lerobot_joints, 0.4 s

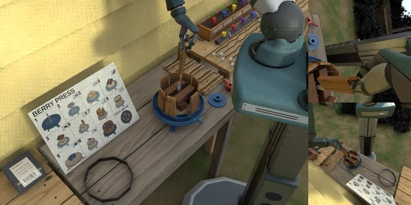R joints 39 60 88 78 134, 369 -237 330, 6 51 -86, -100 8 -2, 0, tips 15 37 125, 16 56 127, 7 44 65. Torso joints 986. Base. Camera 154 830 1153, 22 -65 -73, -95 -31 -1
{"j1.pos": 39.3, "j2.pos": 59.8, "j3.pos": 88.1, "j4.pos": 77.7, "j5.pos": 134.4, "grip.pos": 0, "thumb_x.pos": 15.2, "thumb_y.pos": 36.7, "thumb_z.pos": 125.0, "index_x.pos": 15.8, "index_y.pos": 56.3, "index_z.pos": 126.5, "middle_x.pos": 6.6, "middle_y.pos": 44.0, "middle_z.pos": 65.3, "t1.pos": 985.7, "forward.pos": 0.0, "left.pos": 0.0, "turn_left.pos": 0.0}

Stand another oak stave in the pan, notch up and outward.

{"j1.pos": 27.7, "j2.pos": 68.5, "j3.pos": 73.2, "j4.pos": 81.1, "j5.pos": 133.0, "grip.pos": 0, "thumb_x.pos": 15.6, "thumb_y.pos": 43.1, "thumb_z.pos": 122.9, "index_x.pos": 16.8, "index_y.pos": 49.5, "index_z.pos": 124.4, "middle_x.pos": 6.6, "middle_y.pos": 44.0, "middle_z.pos": 68.3, "t1.pos": 985.6, "forward.pos": 0.0, "left.pos": 0.0, "turn_left.pos": 0.0}
